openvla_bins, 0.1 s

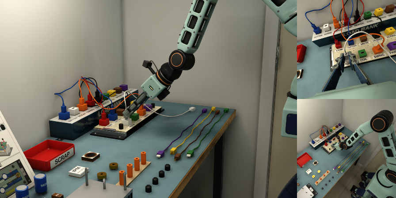R -67 44 1359, -63 61 48, 42 -26 87, 16. Base. Camera 479, -1 -96 -27

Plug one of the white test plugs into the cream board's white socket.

128 130 128 128 128 128 0 128 128 128
